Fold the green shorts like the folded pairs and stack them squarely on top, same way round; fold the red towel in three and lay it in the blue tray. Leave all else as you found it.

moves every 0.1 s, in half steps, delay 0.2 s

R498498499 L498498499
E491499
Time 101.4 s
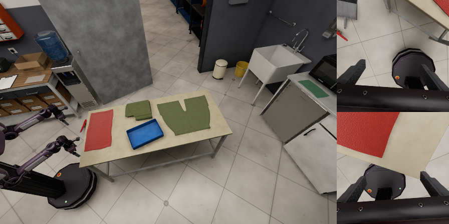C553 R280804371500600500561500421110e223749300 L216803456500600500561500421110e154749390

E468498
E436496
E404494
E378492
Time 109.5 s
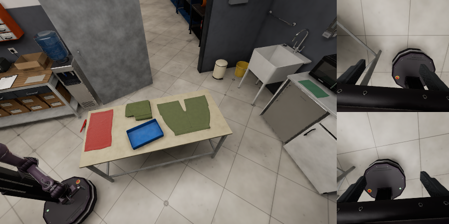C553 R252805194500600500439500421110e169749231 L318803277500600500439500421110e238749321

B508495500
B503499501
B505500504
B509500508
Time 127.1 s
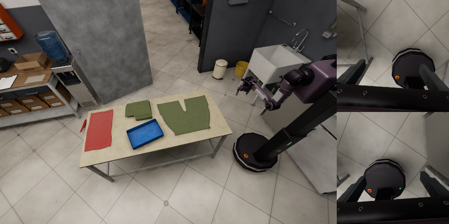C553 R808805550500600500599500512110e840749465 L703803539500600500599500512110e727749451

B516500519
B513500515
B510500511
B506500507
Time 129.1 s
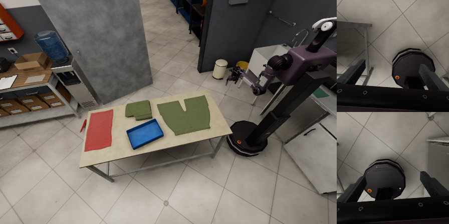C553 R789804608500600500598500519110e827749526 L685803589500600500598500519110e716749504

B554500500
B554500500
B552500500
B549500500
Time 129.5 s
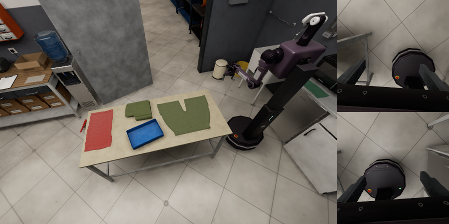C553 R785804632500600500598500519110e822749549 L680803613500600500598500519110e711749528

B547500500
B544500500
B540500500
B536500500
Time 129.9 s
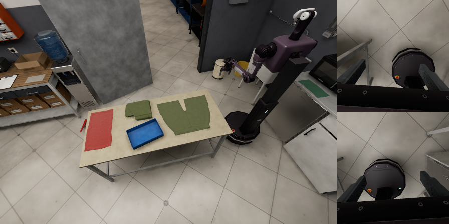C553 R781804653500600500598500519110e818749570 L676803634500600500598500519110e708749549

B531500500
B526500500
B520500500
B515500500
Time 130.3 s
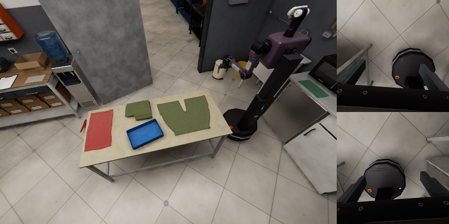C553 R778805666500600500598500519110e816749581 L674803647500600500598500519110e705749560

B509500500
hold
hold
hold
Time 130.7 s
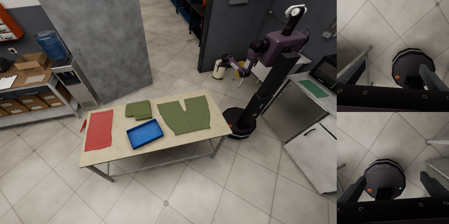C553 R777805671500600500598500519110e815749588 L673803652500600500598500519110e704749567

B502500500
B508500500
B517500500
B525500500
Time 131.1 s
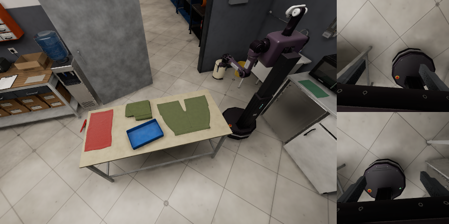C553 R777804672500600500598500519110e815749590 L673803653500600500598500519110e704749568

B532500500
B539501500
B544501500
B547500500
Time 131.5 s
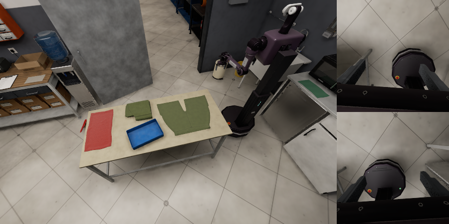C553 R775804684500600500598500519110e813749599 L670803665500600500598500519110e702749578

B549500500
B550501500
B550501500
B548500500
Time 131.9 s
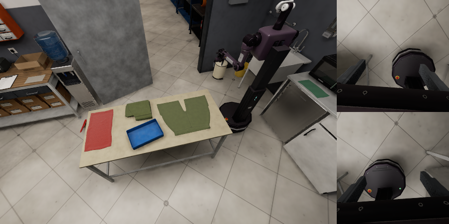C553 R770805707500600500598500519110e807749625 L665803688500600500598500519110e696749603

B544500500
B539500500
B533500499
B526500499
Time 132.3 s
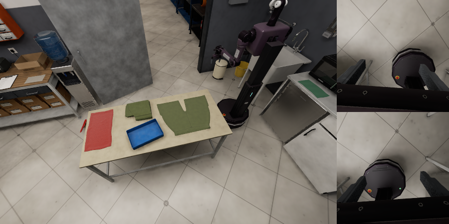C553 R766805727500600500598500519110e804749644 L661803708500600500598500519110e693749623

B518501500
B510501501
hold
B503500503
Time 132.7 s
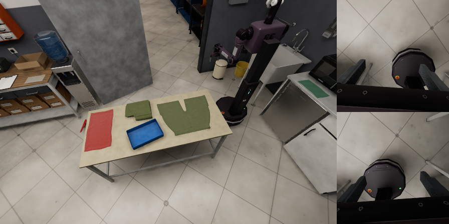C553 R764805736500600500598500519110e802749652 L660803717500600500598500519110e691749631

B506500508
B510500512
B514500516
B518500521
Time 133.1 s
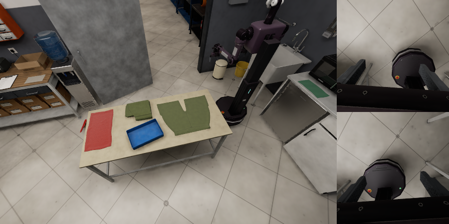C553 R762804737500600500598500521110e801749656 L657803716500600500598500521110e690749632

B522501525
B525501528
B528501532
B531502536
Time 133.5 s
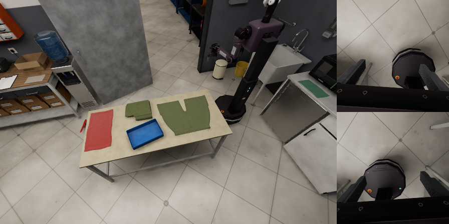C553 R752804746500600500596500527110e797749665 L650803719500600500596500527110e688749636

B534502540
B536502543
B539502546
B542503549
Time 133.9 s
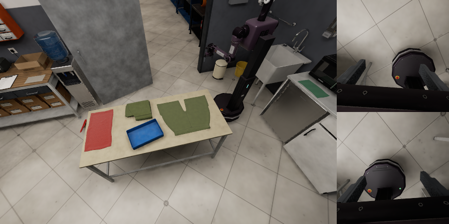C553 R732804761500600500592500540110e786749689 L634803720500600500592500540110e683749644

B544503552
B546503555
B549503557
B551503559
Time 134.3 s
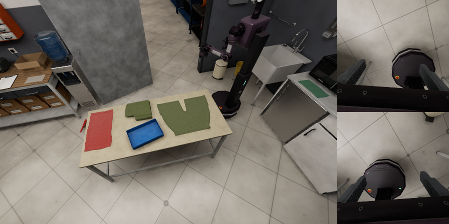C553 R705804776500600500584500554110e770749713 L615803719500600500584500554110e675749652

B552503561
B553504562
B554504563
B555504565
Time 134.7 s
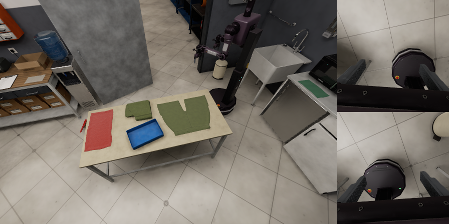C553 R671805787500600500572500569110e746749738 L593803715500600500573500569110e665749660

B556504566
B557505566
B556505566
B556504566
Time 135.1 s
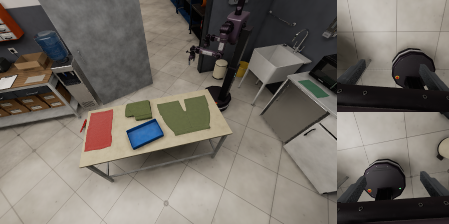C553 R632804791500600500557500582110e716749758 L570803705500600500557500582110e652749666

B556504566
B556504565
B555504565
B554504563
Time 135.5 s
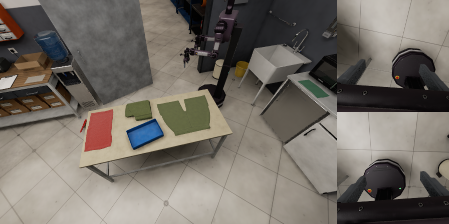C553 R593804788500600500539500592110e682749773 L550803690500600500539500592110e638749669

B553504561
B551504560
B549503558
B548503556
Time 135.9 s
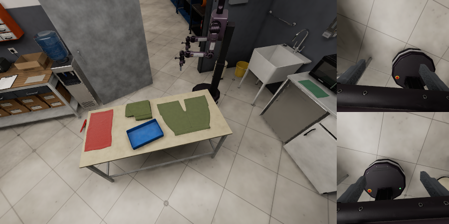C553 R557805777500600500520500598110e648749780 L534803673500600500520500598110e625749669

B546503554
B543503551
B541502548
B538502545
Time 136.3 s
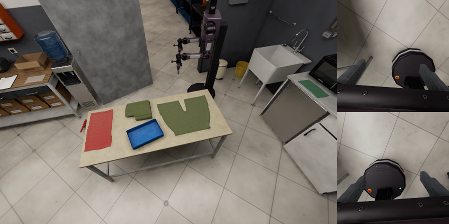C553 R528805762500600500504500600110e618749780 L523803656500600500504500600110e614749667

B536502542
B533502538
B530501535
B526501531
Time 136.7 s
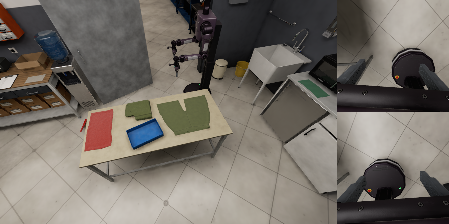C553 R508804747500600500490500600110e594749777 L517803641500600500490500600110e605749665

B523501527
B519501523
B516500519
B513500515
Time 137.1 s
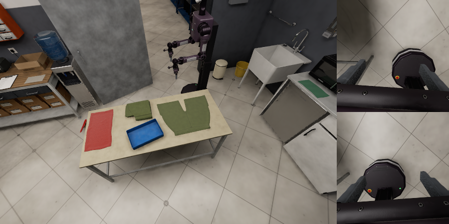C553 R497804737500600500483500598110e582749774 L514803632500600500483500598110e601749663

B509500510
B505500506
hold
B502499504
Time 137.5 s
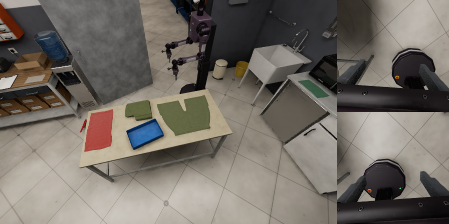C553 R491805732500600500478500598110e573749772 L513803628500600500478500598110e597749661

B504496510
B506492516
B509489522
B512486529
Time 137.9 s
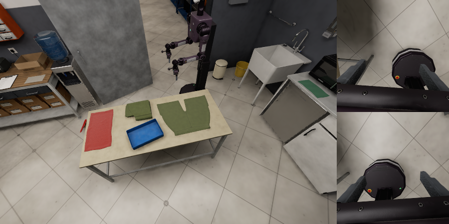C553 R489804729500600500476500597110e569749772 L514803626500600500476500597110e597749662

B514483535
B516481540
B519479545
B521476551
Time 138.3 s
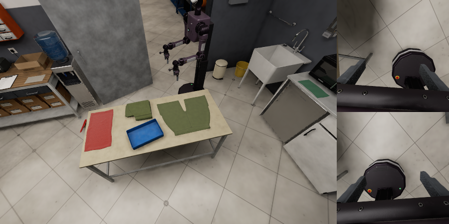C553 R482804725500600500467500594110e560749773 L516803624500600500467500594110e596749666

B523474556
B525472561
B527471565
B528469568
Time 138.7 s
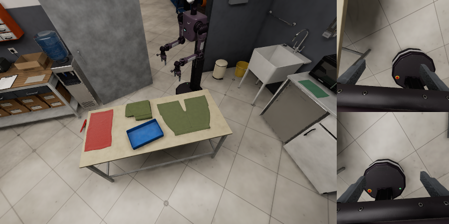C553 R471804713500600500452500588110e541749774 L521803619500600500452500588110e593749674

B529467571
B531466575
B533465578
B534464579
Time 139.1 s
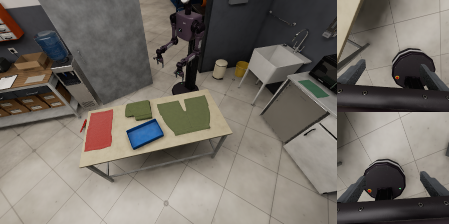C553 R459804696500600500434500575110e515749770 L528803615500600500434500575110e587749683

B534463581
B534463582
B535463583
B535463583
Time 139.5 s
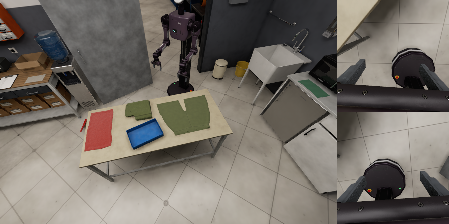C553 R450805670500600500416500554110e480749755 L539803611500600500416500554110e575749694

B535463582
B534463581
B533464580
B533465578
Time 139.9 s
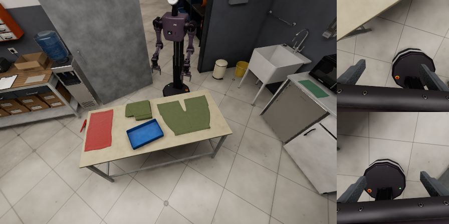C553 R448804648500600500406500534110e461749741 L548803611500600500406500534110e566749699

B532466576
B530467573
B529468569
B527470566
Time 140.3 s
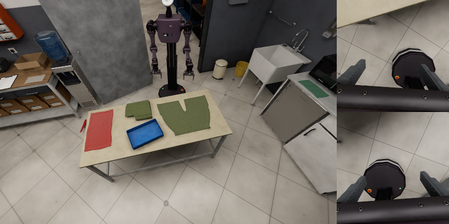C553 R452805625500600500401500510110e442749717 L558803612500600500401500510110e554749703

B525472562
B523474557
B522475552
B520478548
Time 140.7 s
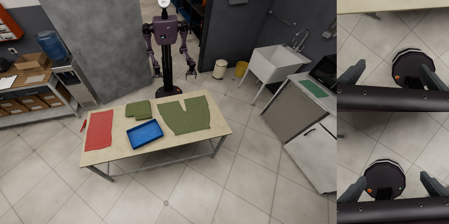C553 R459805606500600500400500490110e431749695 L565803616500600500400500490110e543749703

B517480543
B514483536
B512486530
B510489524
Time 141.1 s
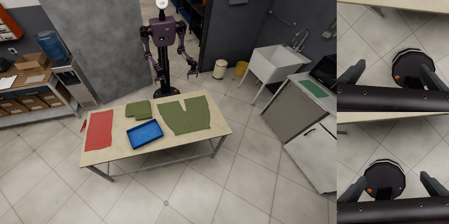C553 R467805593500600500403500475110e424749674 L570803619500600500403500475110e534749702

B507491518
B504494512
B502497506
hold
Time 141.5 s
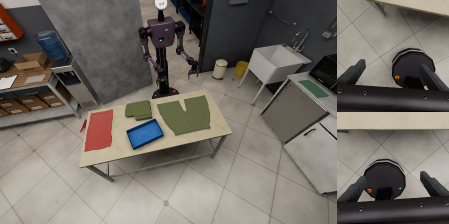C553 R471805589500600500405500469110e423749666 L572803620500600500405500469110e531749701

hold
hold
hold
hold
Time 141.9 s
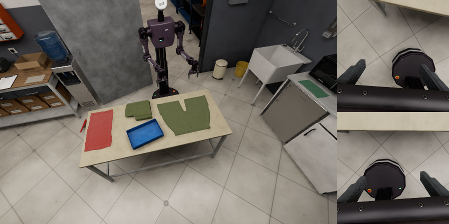C553 R471804589500600500405500469110e423749666 L572803621500600500405500469110e531749701

B501500501
B504500503
B510499507
B517498512
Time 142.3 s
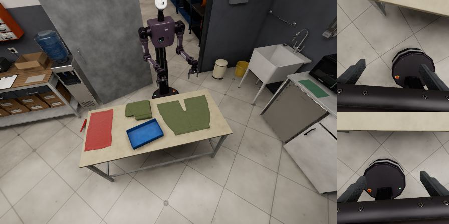C553 R472804588500600500405500468110e424749665 L573803621500600500405500469110e531749701

B524497517
B530497521
B535497525
B540497529
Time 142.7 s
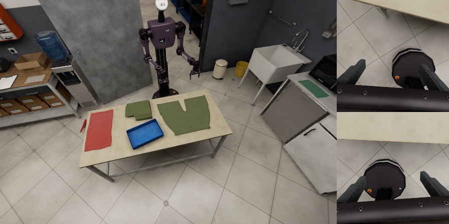C553 R479804578500600500407500464110e428749653 L579803616500600500407500464110e533749693

B544497532
B547497534
B550496536
B552496537
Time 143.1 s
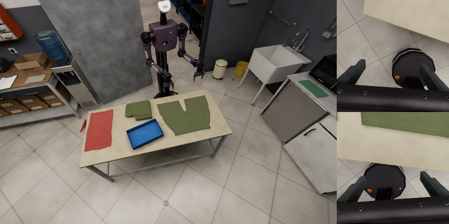C553 R496804561500600500411500455110e438749630 L591803608500600500411500455110e538749681

B553496538
B554496539
B554496539
B552497538
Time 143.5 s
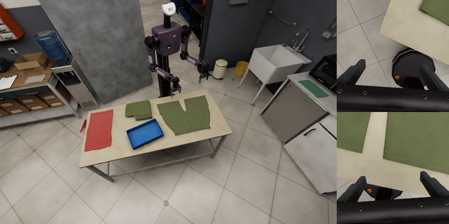C553 R515805544500600500416500446110e448749610 L606803600500600500416500446110e544749670

B550497536
B548497534
B544497532
B540497529
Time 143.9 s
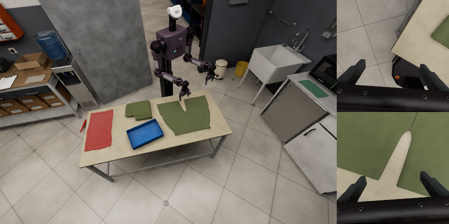C553 R540805528500600500423500437110e465749585 L623803594500600500423500437110e553749656

B535497525
B530497521
B524497518
B518498513
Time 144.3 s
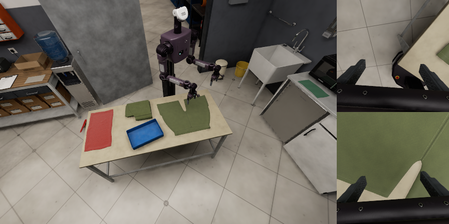C553 R560805517500600500429500430110e483749565 L637803591500600500429500430110e563749644

B511499508
B505500504
hold
hold
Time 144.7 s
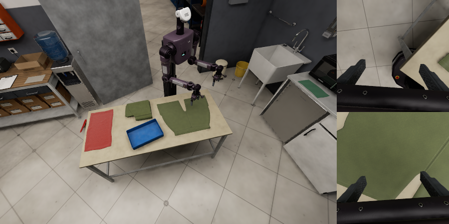C553 R567805514500600500431500428110e488749560 L641803590500600500431500428110e566749642

hold
hold
R508498482499504499496 L490498490499504499496
R515494464494510497492 L477496481497510497492
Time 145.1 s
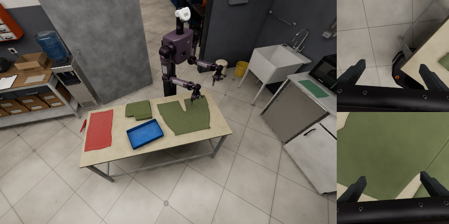C553 R566804514500600500431500428110e488749560 L641803591500600500431500428110e566749642

R521492453493512496500 L468494475496512498500
R524492447493514496485 L464492473496514498485
R527492439492516494500 L460492469494516497500
R530490430489518494493 L459492465493518496494
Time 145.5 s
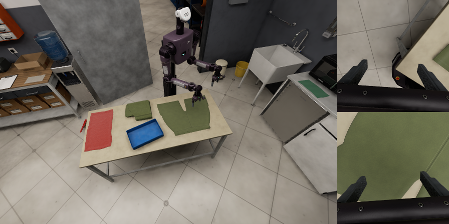C553 R571803504502600496425499434096e493749554 L635802585501600497425499434095e563749643

R533490427489520494500 L456490462494520497500
R536488425489520494492 L452490460494520497492
R538488420487520493500 L450492459493522496500
R536488419487522493494 L450490459493522496494
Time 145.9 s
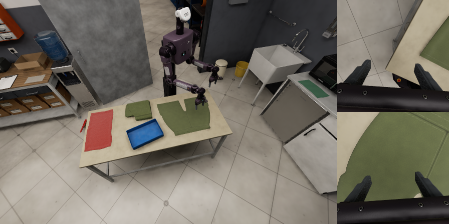C553 R578802490505599488417497444082e498748548 L626801578503600493417499444082e560749644

R535488420487520493500 L452490460492520497500
R535486423489520494494 L452490460492520497494
R533488427489520494500 L452492463494520497500
R532488432489518494495 L456492465494518497495
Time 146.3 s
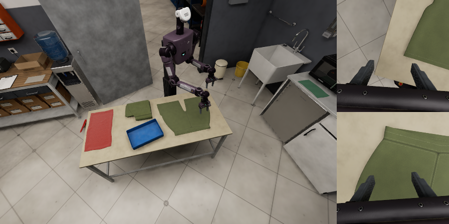C553 R587799469507597478408497461069e510742535 L614798567505599486408499460069e557749647

R529490437490516493500 L461492468494518497500
R524490444492514494496 L464492471494516497496
R520490454493512496500 L470492476496512498500
R517490462493510496500 L474494481496510498500
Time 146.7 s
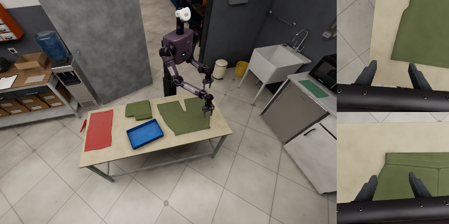C553 R594798455507595470404499473060e519735527 L605797559505598482404500473060e558749649

R509494480496506498500 L485498490
hold
hold
hold
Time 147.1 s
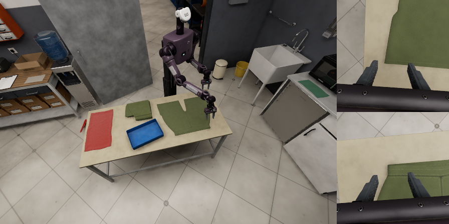C553 R597797449507594467402500478060e523731524 L602797557505598480403500478060e559749649

R499498501 L499498501500502500500
hold
R499502501 L499502501
R497512503e503512497 L499514501e499516496
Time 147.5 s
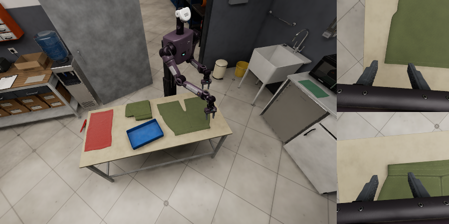C553 R597797449507594467402500478060e523731524 L602796557505598480402500478060e558749649

R498526504e503530497 L500530503e499534496
R497542503e504538499 L499542501e500542494
R499550501e509534497 L499550501e502542496
R500546500e507534496 L499548501e502540496
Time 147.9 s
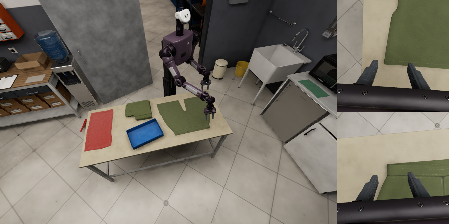C553 R597802449507594467402500478060e523734524 L602802557505598480402500478060e558752649

R500538503e504536499 L500540503e502540496
R497536503e504538499 L500536503e502540496
R497540503e504536499 L500540503e502542496
R497538503e503538497 L499540501e500542494
